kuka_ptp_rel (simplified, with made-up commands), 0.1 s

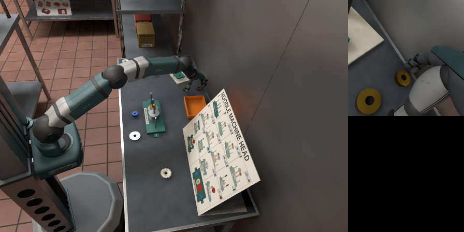R joints -5 57 47 39 0, 827 87 23, 0 0 -100, 100 9 0, 96, tips 15 -11 123, 24 104 125, 6 105 125. Torso joints 505. Base. Camera 193 -738 883, 36 58 -73, 89 -46 7

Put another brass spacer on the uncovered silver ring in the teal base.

PTP_REL {A1 0.01, A2 -0.03, A3 0.17, A4 -0.15, A5 -0.01}
